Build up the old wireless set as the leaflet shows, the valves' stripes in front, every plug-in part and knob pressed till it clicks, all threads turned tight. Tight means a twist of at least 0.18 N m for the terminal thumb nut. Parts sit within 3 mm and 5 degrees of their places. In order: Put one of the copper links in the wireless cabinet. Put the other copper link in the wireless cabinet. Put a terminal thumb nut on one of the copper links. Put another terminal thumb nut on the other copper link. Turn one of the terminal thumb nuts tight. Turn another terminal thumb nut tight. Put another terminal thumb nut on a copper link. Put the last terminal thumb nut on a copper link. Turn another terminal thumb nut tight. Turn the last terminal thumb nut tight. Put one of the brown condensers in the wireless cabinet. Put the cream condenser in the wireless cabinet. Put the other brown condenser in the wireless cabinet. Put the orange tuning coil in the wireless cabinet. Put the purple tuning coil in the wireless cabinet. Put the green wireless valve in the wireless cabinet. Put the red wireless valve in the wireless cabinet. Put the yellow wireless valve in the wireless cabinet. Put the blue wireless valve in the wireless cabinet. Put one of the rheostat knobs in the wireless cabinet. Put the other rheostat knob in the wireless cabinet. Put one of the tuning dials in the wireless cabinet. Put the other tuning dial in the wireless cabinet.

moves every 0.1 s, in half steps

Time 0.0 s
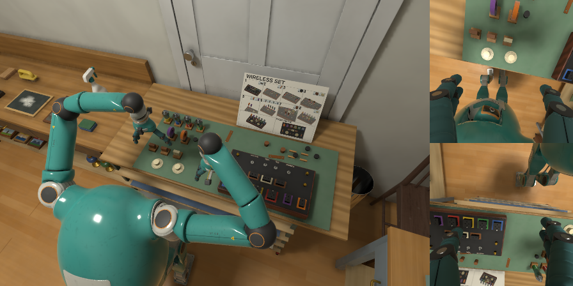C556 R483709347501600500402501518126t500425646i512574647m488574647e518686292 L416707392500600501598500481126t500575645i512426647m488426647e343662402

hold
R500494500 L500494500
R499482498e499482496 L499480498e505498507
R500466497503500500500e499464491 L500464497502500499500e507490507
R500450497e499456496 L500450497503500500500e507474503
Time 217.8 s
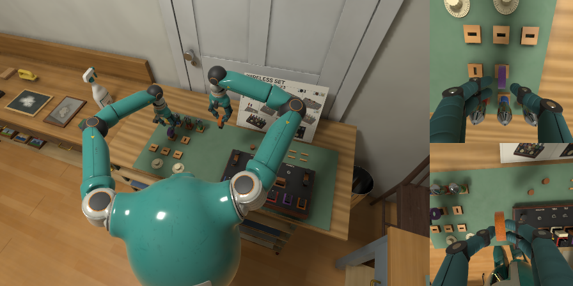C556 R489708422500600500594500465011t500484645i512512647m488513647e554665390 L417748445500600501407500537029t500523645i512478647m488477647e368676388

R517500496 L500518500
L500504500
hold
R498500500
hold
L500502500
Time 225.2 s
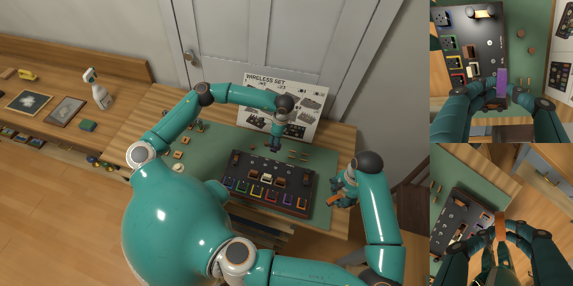C556 R591708324499600500531500405011t500484645i512512647m488513647e578665252 L548722391500600500552500585011t500514645i512486646m488486646e476664413

R566500428 L525506402499578499500
R555498439m500490496 L525508402499580499500
R546500452 L523510400500580497500
R535500464 L523514403501578499500
R519500480 L523518403500578500500
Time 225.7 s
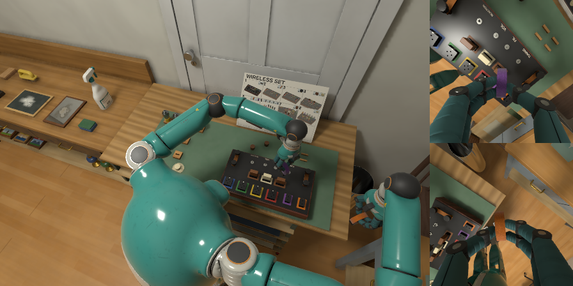C556 R605708308499600500531500405011t500484645i512512647m488513647e575665242 L554724364500600500596499528011t500514645i512486646m488486646e488666400

L522522408499578499500
L518530420499570499500
L515536437499560499500
L510540460499542499500
L505538483500526500500
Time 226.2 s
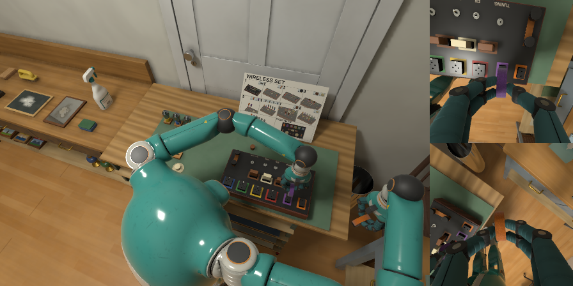C556 R606708308499600499531500405011t500484645i512512647m488513647e575665242 L558733345501600500595499469011t500514645i512486646m488486646e495672387

L501524496500512500500
L500508500
hold
hold
L500500500
L500504503501502501500
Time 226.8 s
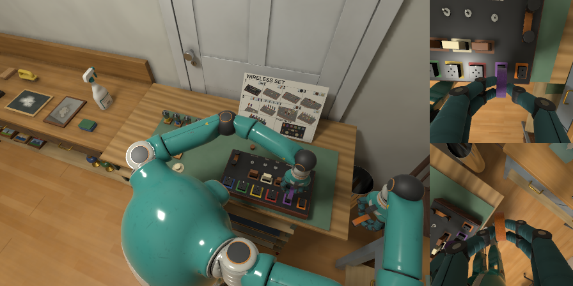C556 R605708308499600499531500405011t500484645i512512647m488513647e575665242 L558736344501600500593499464011t500514645i512486646m488486646e496674386

L500506503
L499508501500500503500
L500510500
L500512500
L500510500
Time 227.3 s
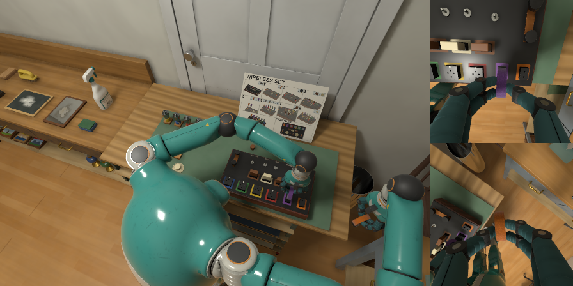C556 R605708308499600499531500405011t500484645i512512647m488513647e575665242 L558738345499600500593501464011t500514645i512486646m488486646e496675385

L500510500
L500510500
hold
L500502500
hold
hold
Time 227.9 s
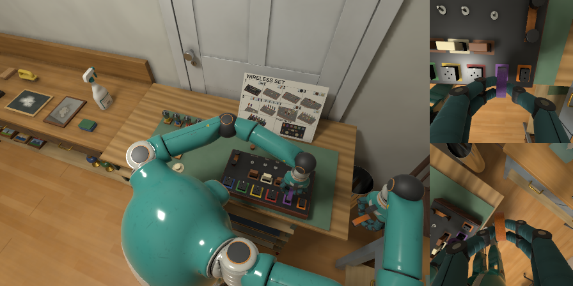C556 R605708308499600499531500405011t500484645i512512647m488513647e575665242 L558740345499600500593501464011t500514645i512486646m488486646e496676386

hold
L500502500t500480490i500515494m500516493
L500506500t500471484i500522490m500523489
L500510500t500471483i500523489m500523488
L500510500m500524488
L500516500
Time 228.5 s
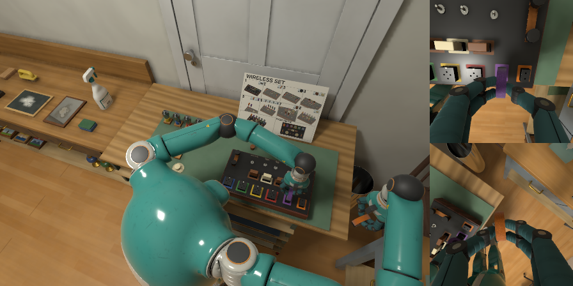C556 R605708308499600499531500405011t500484645i512512647m488513647e575665242 L558741344499600500593501464009t500513644i512486646m488487646e496677385

L500520500
L500522500
L499526501
L499526501
R503502500 L501500501
hold
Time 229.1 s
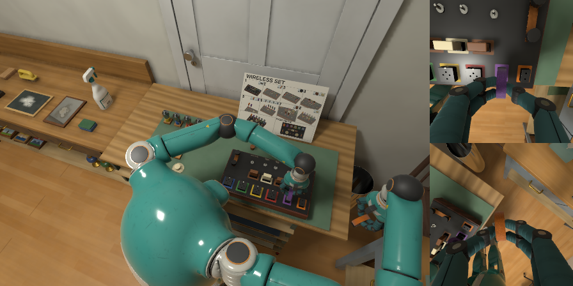C556 R605708308499600499531500405011t500484645i512512647m488513647e575665242 L558742344499600500593501464009t500513644i512487645m488487645e496677385

hold
R499494501
hold
hold
L499502501t500476487i500520491m500520491
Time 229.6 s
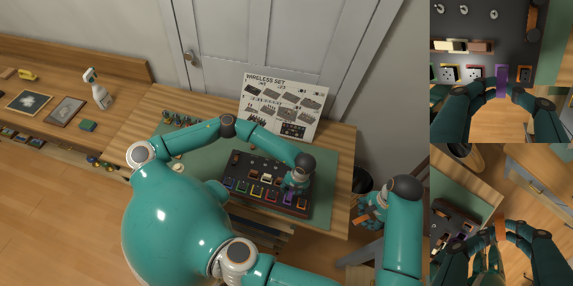C556 R605708308499600499531500405011t500484645i512512647m488513647e575665242 L559741344499600500593501464009t500513644i512487646m488487646e496677385

Lt500489496i500509497m500509497
Lt500501500i500499500m500499500
R497500503500498500500 L500498500t500502500i500498500m500498500
R483502517500488500500 L500482500t500502500i500497500m500497500
R464502535500478500500 L496464504t500503500i500496500m500496500
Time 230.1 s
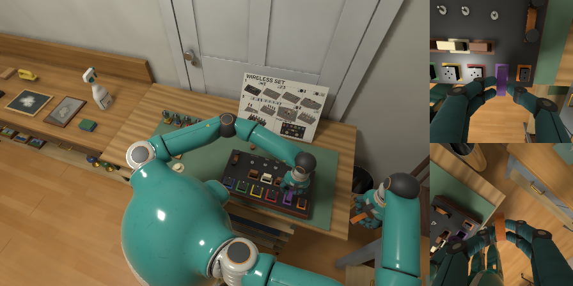C556 R603709310499600499536500407011t500484645i512512647m488513647e575665242 L558739345499600500593501464016t500517645i512484646m488484646e496676385

R450502546500470500500 L479454522t500511500i500490500m500489500
R445504552500468500500 L461456541t500517500i500483500m500483500
R443508557500466500500 L442464561t500515500
R445512555501466501500 L431476572500500500500i500490500
R443518554501464501500 L424484580m500496500
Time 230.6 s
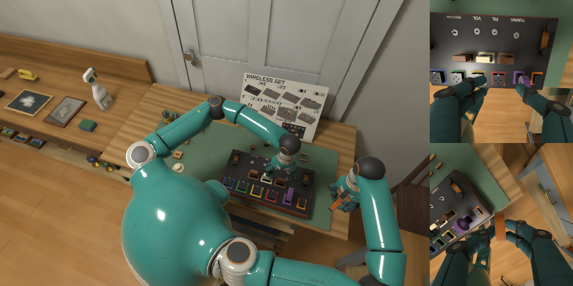C556 R588711324500600500563500422011t500484645i512512647m488513647e578667251 L545729359500600500593500464050t500534645i512467646m488467646e487670402

R446522551500466500500 L423488578
R447528549500466500500e510510545 L423490578
R452536548500466503500e509512542 L425492578500500500500
R456546543501466501500 L425494578
R461558538500466500500 L421500580
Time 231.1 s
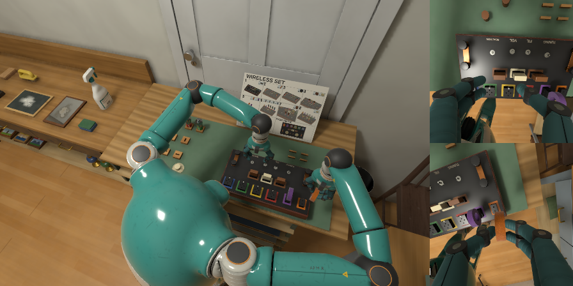C556 R576719336499600499582500443011t500484645i512512647m488513647e581671262 L526727378501600500593499464051t500534645i512466646m488467646e466668423

R472558526500466500500 L424492580
R482564516501468501500 L424496580
R490558507501476501500 L423498578
R496546504500486500500 L424500577
R499526501500494500500 L431500570500500500500e407494519
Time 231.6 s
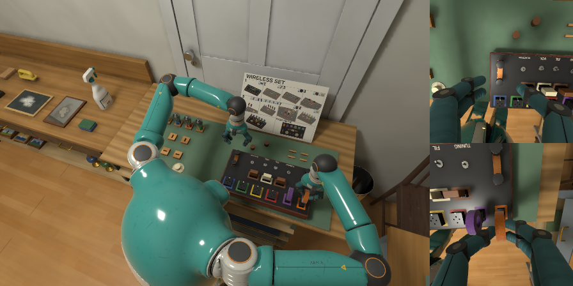C556 R572735340499600499594500466011t500484645i512512647m488513647e583678267 L504726402501600500593499464051t500534645i512466646m488467646e439668435

L441500562e414490512
L453500549
L464500538
L479500522
L493500507
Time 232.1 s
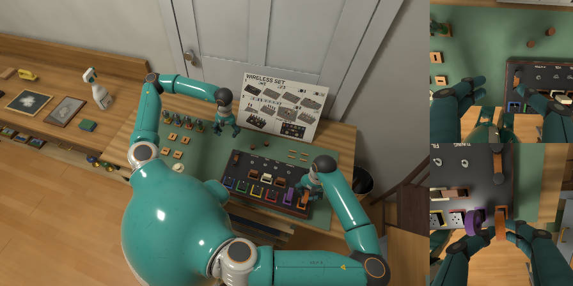C556 R572735340499600500594501466011t500484645i512512647m488513647e582679266 L494726412501600500593499464051t500534645i512466646m488467646e423667436

L500500500500500500500
hold
hold
R503502500500502497500
R503506500500506494500
R500508500
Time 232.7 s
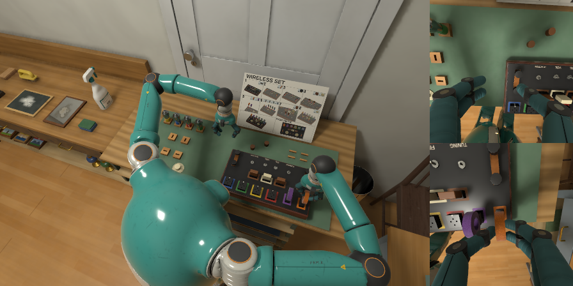C556 R572736340502600499593498463011t500484645i512512647m488513647e582679266 L494726412501600500593499464051t500534645i512466646m488467646e423667436

R500510500
R500510500
R500510500
R500508500
R500508500
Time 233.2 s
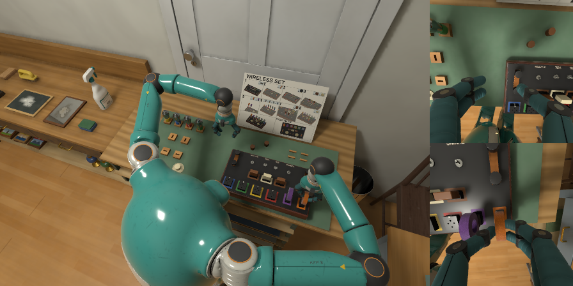C556 R572738340502600499593498463011t500484645i512512647m488513647e583680266 L494726412501600500593499464051t500534645i512466646m488467646e423667436

hold
R500502500
hold
R500500500499500499500
hold
hold
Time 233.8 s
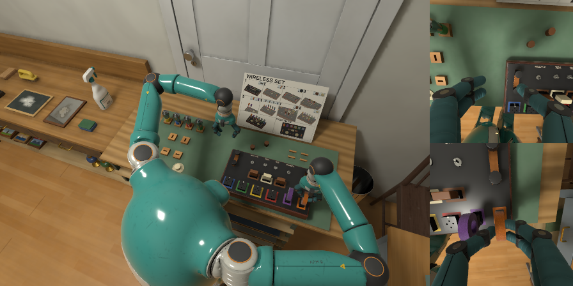C556 R572739340502600499593498463011t500484645i512512647m488513647e583681267 L494726412501600500593499464051t500534645i512466646m488467646e423667436

Rt500515494i500487495m500487495
R500504500t500524488i500480491m500480491
R500508500t500528484i500476488m500476488
R500510500t500529484i500476488
R500508500
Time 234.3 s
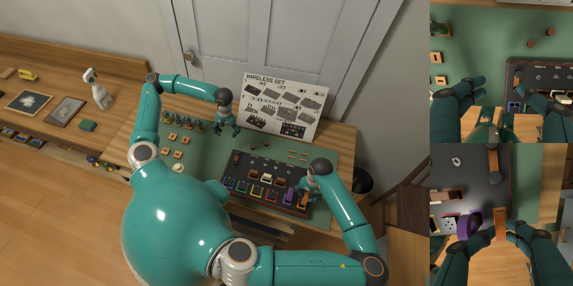C556 R572740340502600499593498463009t500485645i512512646m488512646e583681267 L494726412501600500593499464051t500534645i512466646m488467646e423667436

R499512499
R499516499
R500520497
R500522497
R501524499
R501528499
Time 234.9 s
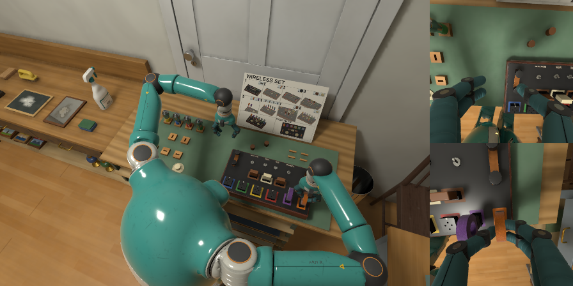C556 R572741340503600500593497463009t500485644i512511646m488512646e582681267 L494726412501600500593499464051t500534645i512466646m488467646e423667436

R501502501500500500500
R503500500499500501500
L501498501
L500498500
hold
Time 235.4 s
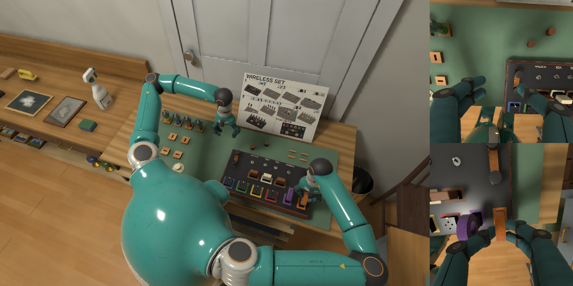C556 R572740340502600499593498464009t500485644i512512646m488512646e583681267 L494726412501600500593499464051t500534645i512466646m488467646e423667436

R501504501
Rt500527485i500477489m500478490
R501504499t500514494i500489496m500489496 L490502513500490500500
R501502499t500499500i500500501m500499500 L474502533500474500500
Rt500498500i500502500m500502500 L456502552499460501500
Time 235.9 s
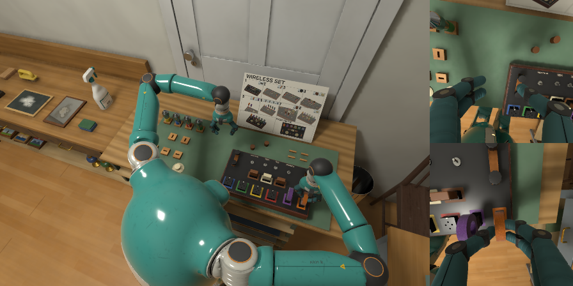C556 R572740340502600499593498464012t500483645i512512647m488513646e583681267 L491726416501600500597499476051t500534645i512466646m488467646e419667436

R500502500t500498500i500503500m500503500 L445502564499450501500
R500492500t500497500i500504500m500504500 L437504575500440500500
R500476500t500492500i500511500m500510500 L430508585500432500500
R500456500t500483500i500518500m500517500 L424512591500428500500
R500444500500500503500t500486500i500517499m500516500 L422518591499426501500
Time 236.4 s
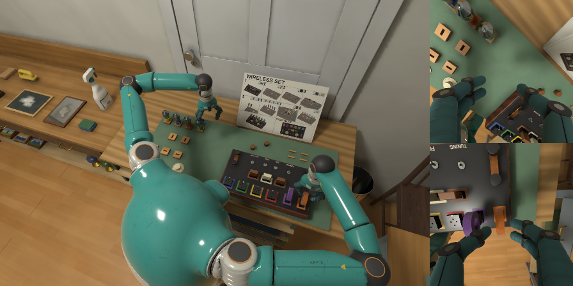C556 R572734340502600499593498463037t500471645i512526647m488526647e583679267 L472728438501600500594499535051t500534645i512466646m488467646e399666433

R501446499500500506500 L426524587499430501500
R503452497i500505500m500506500 L431534581500432500500
R503468497500500503500 L444542568500440500500e469496487
Rt500499500 L456548552501448501500
L474550533501460501500
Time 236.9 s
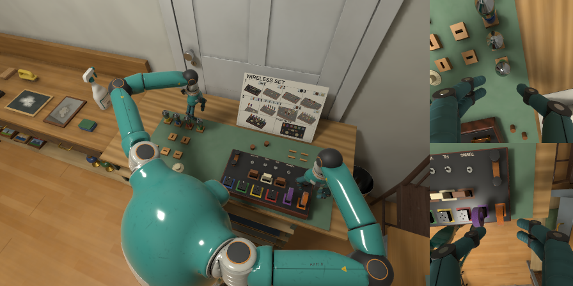C556 R572725340499600500593501464051t500465645i512534647m488534646e582675266 L457739457501600499560500580051t500534645i512466646m488467646e388665429

L488548516500472500500
L494534506500484500500
hold
L501502499
hold
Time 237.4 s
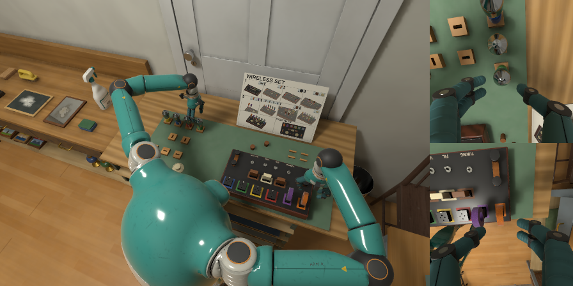C556 R572725340499600500593500464051t500465645i512534647m488534646e582675266 L456745458501600499551500586051t500534645i512466646m488467646e388667430

hold
hold
L500522503
L499546504
L497566503501500501500
L499568501
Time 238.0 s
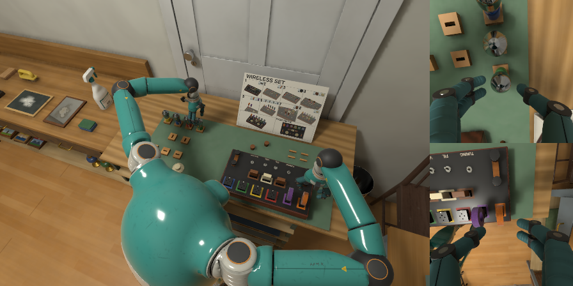C556 R572725340499600500593500464051t500465645i512534647m488534646e582675266 L456753458501600500552500586051t500534645i512466646m488467646e390670431

L500566500
L501558501
L501546501
L500532500
L500516500
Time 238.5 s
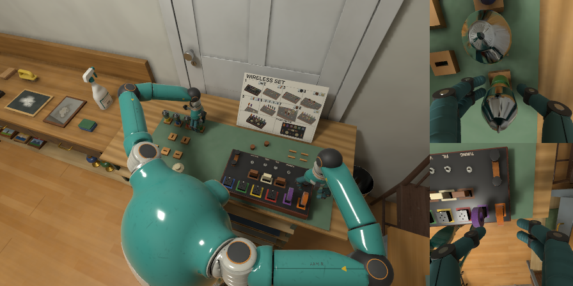C556 R572725340499600500593500464051t500465645i512534647m488534646e582675266 L456767458501600500552500586051t500534645i512466646m488467646e393676433

hold
L500500500
hold
Lt500496500i500504500m500504500
hold
L500500500500498500500t500496500i500504500m500504500
Lt500496500i500504500m500504500
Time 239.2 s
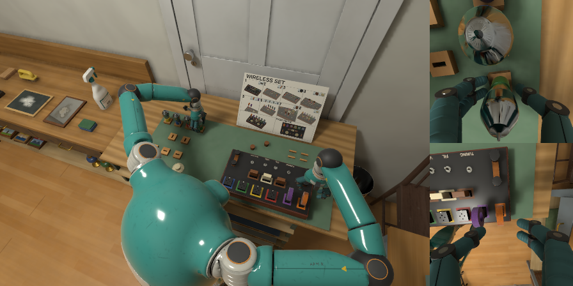C556 R572725340499600500593500464051t500465645i512534647m488534646e582675266 L456768458501600500551500586044t500531645i512469646m488470646e393676433

Lt500496500i500504500m500504500
Lt500496500i500504500m500504500
Lt500496500i500504500m500504500
Lt500496500i500504500m500504500
Lt500496500i500504500m500504500
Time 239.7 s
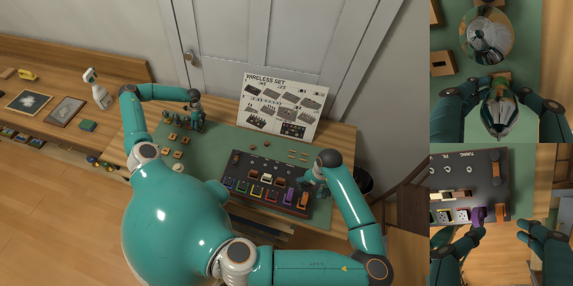C556 R572725340499600500593500464051t500465645i512534647m488534646e582675266 L456768458501600500551500586034t500526645i512474646m488475646e393676433

Lt500496500i500504500m500504500
Lt500496500i500504500m500504500
Lt500496500i500504500m500504500
Lt500501500i500504500m500499500
Lt500499500i500501500m500501500
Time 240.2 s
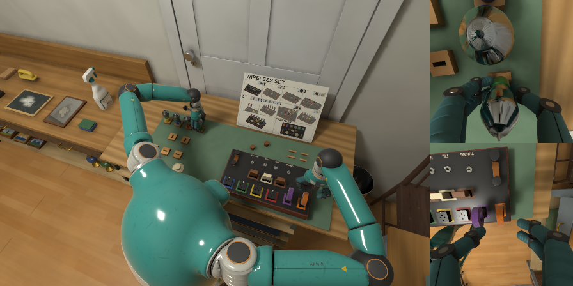C556 R572725340499600500593500464051t500465645i512534647m488534646e582675266 L456768458501600500551500586026t500522645i512479646m488478647e393676433

Lt500493498i500504499m500505499
Lt500490497i500505498m500508498
L500496500t500492497m500506498
L500480500t500492497i500506498m500506498
L500458497500506500500
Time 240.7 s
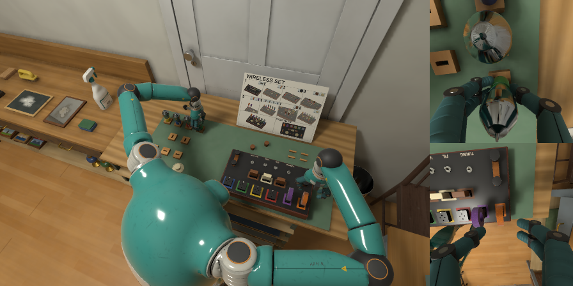C556 R572725340499600500593500464051t500465645i512534647m488534646e582675266 L456766458501600500551500586024t500521645i512480646m488479646e392676433

L508440486500528500500m500507498
L516434468500552500500
L530436446500570500500
L542446424500580500500t500492497
L550460413500584500500t500491497e524488507
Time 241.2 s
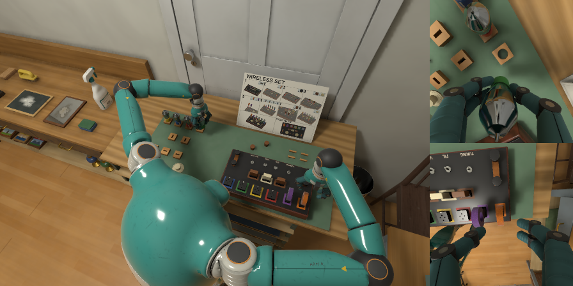C556 R572725340499600500593500464051t500465645i512534647m488534646e582675266 L463749445501600500590499544024t500520645i512480646m488479646e391670431

L554470405499586501500i500507498m500508498e536492512
L556476401499586501500t500490497i500508498e544498515
L554482403500586500500t500489496m500509497
L557484402500586500500i500509497m500510497
L554490403499584501500t500488496
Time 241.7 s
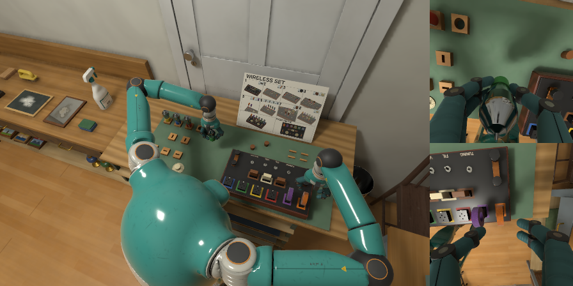C556 R572725340499600500593500464051t500465645i512534647m488534646e582675266 L478743418500600501594500465023t500520645i512480646m488479646e404670435

L557492400499586501500
L557494402499584499500e594508509
L556494401499586499500e600506502
L556496401499586499500e607510495
L557494402499586499500e610510486
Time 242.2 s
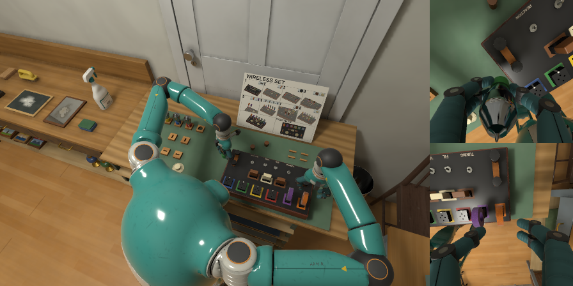C556 R572725340499600500593500464051t500465645i512534647m488534646e582675266 L493742391501600500540500408023t500520645i512480646m488479646e430673437

L554500403499584501500e613514478
L556500401500584500500e614512468
L556504404499584499500e608510459
L549512414499576499500
L541516428499564499500
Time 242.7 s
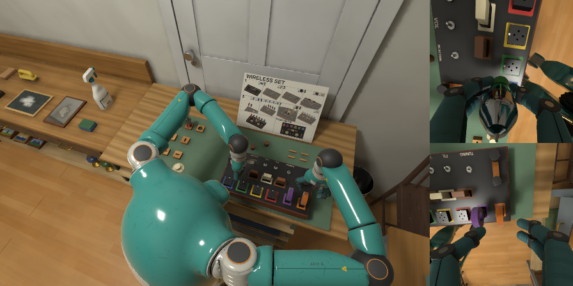C556 R573725340499600500593500464051t500465645i512534647m488534646e582675266 L507743366501600500467500406023t500520645i512480646m488479646e460676428

L526528453499548499500
L514534474500530500500
L505524491500514500500
hold
L500502500
hold
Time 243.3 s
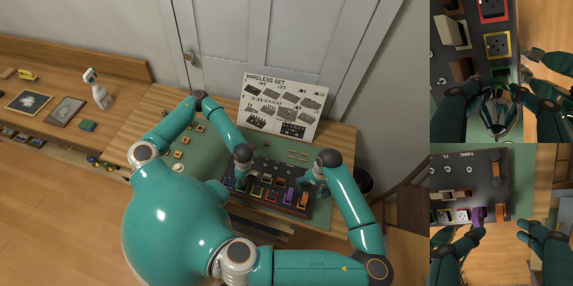C556 R572725340499600500593500464051t500465645i512534647m488534646e582675266 L510749361501600500449500414023t500520645i512480646m488479646e467681423

hold
L498502496
L497504494501500499500
L498508496
L500508497
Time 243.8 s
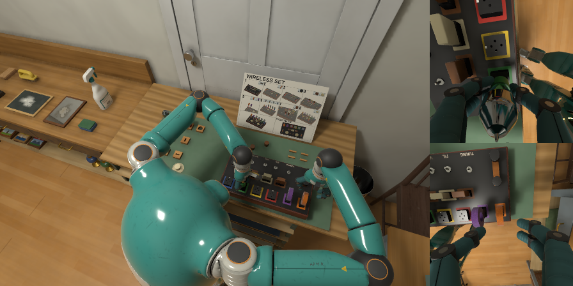C556 R572725340499600500593500464051t500465645i512534647m488534646e582675266 L509750360501600500449501414023t500520645i512480646m488479646e468681423

L500508500
L500508500
L500510500
L500510500
L500508500
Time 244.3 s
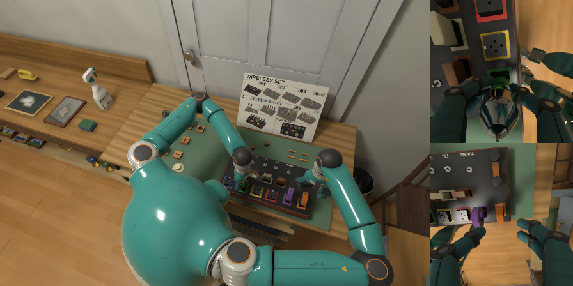C556 R572725340499600500593500464051t500465645i512534647m488534646e582675266 L509751360502600500449501414023t500520645i512480646m488480646e468682423

hold
hold
L500508500t500481493i500515495m500516495
L500510500t500472486i500522491m500523491
L499514501t500471485i500523490m500524490
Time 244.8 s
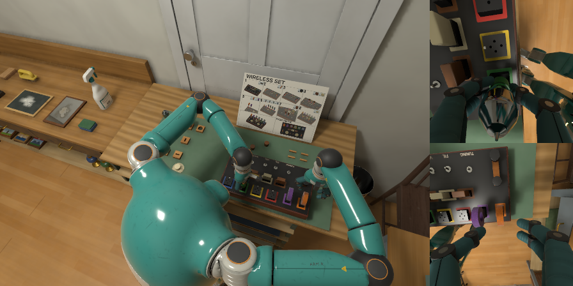C556 R572725340499600500593500464051t500465645i512534647m488534646e582675266 L509752360502600500449501414022t500519644i512481646m488480646e468683422

L499516501i500523490
L499520501t500472486m500524490
L499522501
L499524501
L500522500
